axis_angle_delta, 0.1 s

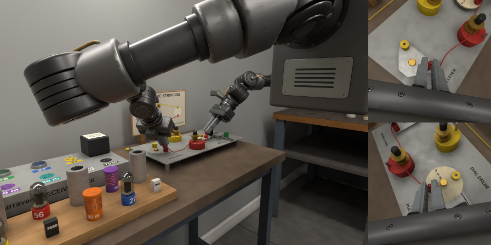R 508 -55 78, 22 68 -70, 95 -31 0, 8. L 506 181 73, 30 -58 -76, -89 -46 -1, 9. Base. Camera -110 659 309, 71 -67 -21, -68 -73 0

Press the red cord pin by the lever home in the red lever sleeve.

right position: 0.1 0.0 -0.1; rotation: -0.83 -0.36 -0.41 0.1; gripper: 0.0
left position: 0.1 0.0 -0.1; rotation: 0.60 0.67 0.44 0.1; gripper: 0.0
base: 0.0 0.0 0.0
